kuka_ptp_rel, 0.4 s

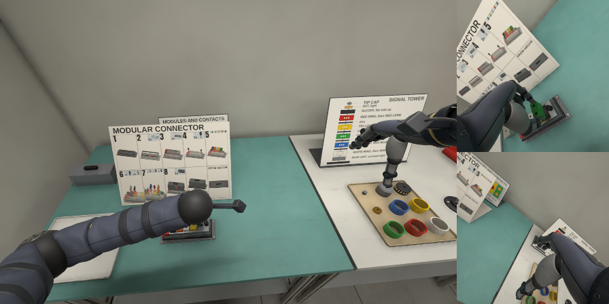R joints 19 123 -17 133 93 -42 42, 408 -365 337, 0 0 -100, 100 0 0, 96, tips 15 -12 123, 21 106 124, 4 106 125, -13 107 122, -28 104 102. L joints 50 24 -75 116 21 -103 73, 447 49 93, -8 13 -99, -100 0 8, 17, tips 15 -25 124, 15 -70 125, 7 -45 63, -10 -43 56, -22 -42 51. Torso joints 738. Base. Head -6 43. Camera 133 -9 655, 73 -7 -68, -10 -99 0

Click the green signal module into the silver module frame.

R: PTP_REL {A1 0.13, A2 0.04, A3 0.03, A4 -0.06, A5 0.25, A6 -0.09, A7 -0.19}
L: PTP_REL {A1 -0.43, A2 0.47, A3 -2.03, A4 -0.94, A5 -1.37, A6 2.14, A7 1.22}
L: GRIP(2.2)
SET_torso({t1 -0.9})
